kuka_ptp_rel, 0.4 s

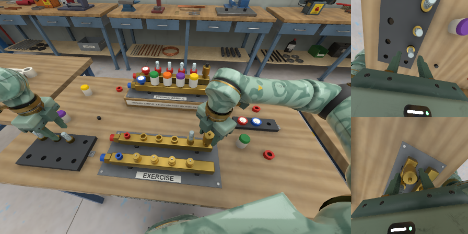R joints 75 51 -75 132 -142 121 108, 350 -189 981, 0 0 -100, -94 -34 0, 48. L joints 91 56 -90 93 118 -103 -35, 505 333 973, 0 1 -100, 97 -25 0, 43. Torso joints 348. Base. Head -14 50. Camera 137 -18 1380, 62 -15 -77, -24 -97 0

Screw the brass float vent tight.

R: PTP_REL {A1 7.37, A2 0.78, A3 -8.01, A4 0.01, A5 5.93, A6 -6.99, A7 -42.30}
